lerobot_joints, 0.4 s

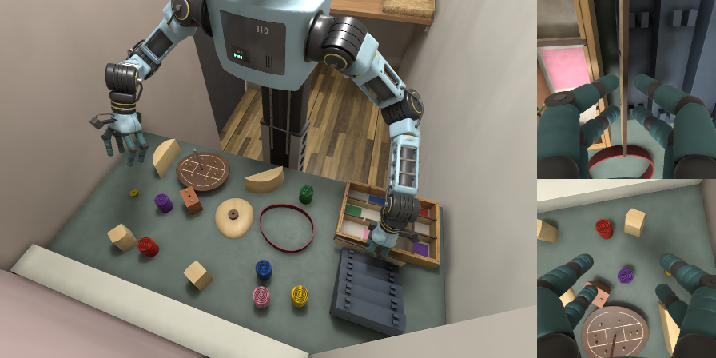R joints 23 47 -24 126 -142 94 -48, 491 -241 1174, 50 -1 -87, -1 -100 0, 63, tips 19 -40 131, 19 40 131, -19 40 131, -19 -40 131. L joints -28 44 21 92 -130 71 -7, 314 526 935, 12 1 -99, 99 11 13, 13, tips 19 15 131, 19 -15 131, -19 -15 131, -19 14 131. Torso joints 925. Base. Camera 731 388 1769, -49 -29 -82, -47 88 -3
{"right_j1.pos": 23.3, "right_j2.pos": 47.2, "right_j3.pos": -24.2, "right_j4.pos": 126.4, "right_j5.pos": -142.0, "right_j6.pos": 94.5, "right_j7.pos": -48.0, "right_grip.pos": 57, "right_thumb_x.pos": 18.6, "right_thumb_y.pos": -39.8, "right_thumb_z.pos": 131.1, "right_index_x.pos": 18.6, "right_index_y.pos": 39.9, "right_index_z.pos": 131.3, "right_middle_x.pos": -18.6, "right_middle_y.pos": 39.9, "right_middle_z.pos": 131.3, "right_ring_x.pos": -18.6, "right_ring_y.pos": -40.1, "right_ring_z.pos": 131.1, "left_j1.pos": -28.1, "left_j2.pos": 43.9, "left_j3.pos": 20.9, "left_j4.pos": 92.2, "left_j5.pos": -130.0, "left_j6.pos": 71.4, "left_j7.pos": -7.4, "left_grip.pos": 12, "left_thumb_x.pos": 18.7, "left_thumb_y.pos": 14.6, "left_thumb_z.pos": 131.0, "left_index_x.pos": 18.6, "left_index_y.pos": -14.8, "left_index_z.pos": 131.0, "left_middle_x.pos": -18.6, "left_middle_y.pos": -14.8, "left_middle_z.pos": 130.8, "left_ring_x.pos": -18.6, "left_ring_y.pos": 14.4, "left_ring_z.pos": 130.5, "t1.pos": 925.1, "forward.pos": 0.0, "left.pos": 0.0, "turn_left.pos": 0.0}

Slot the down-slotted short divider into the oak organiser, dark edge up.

{"right_j1.pos": 23.3, "right_j2.pos": 47.2, "right_j3.pos": -24.2, "right_j4.pos": 126.4, "right_j5.pos": -142.0, "right_j6.pos": 94.4, "right_j7.pos": -48.0, "right_grip.pos": 57, "right_thumb_x.pos": 18.6, "right_thumb_y.pos": -40.2, "right_thumb_z.pos": 131.2, "right_index_x.pos": 18.6, "right_index_y.pos": 39.8, "right_index_z.pos": 131.4, "right_middle_x.pos": -18.6, "right_middle_y.pos": 39.8, "right_middle_z.pos": 131.4, "right_ring_x.pos": -18.6, "right_ring_y.pos": -40.1, "right_ring_z.pos": 131.4, "left_j1.pos": -25.7, "left_j2.pos": 42.4, "left_j3.pos": 18.1, "left_j4.pos": 88.3, "left_j5.pos": -131.4, "left_j6.pos": 68.5, "left_j7.pos": -8.9, "left_grip.pos": 11, "left_thumb_x.pos": 18.7, "left_thumb_y.pos": 14.5, "left_thumb_z.pos": 131.1, "left_index_x.pos": 18.6, "left_index_y.pos": -14.8, "left_index_z.pos": 131.1, "left_middle_x.pos": -18.6, "left_middle_y.pos": -14.3, "left_middle_z.pos": 130.9, "left_ring_x.pos": -18.6, "left_ring_y.pos": 14.5, "left_ring_z.pos": 130.5, "t1.pos": 925.5, "forward.pos": -0.1, "left.pos": -0.1, "turn_left.pos": 0.0}
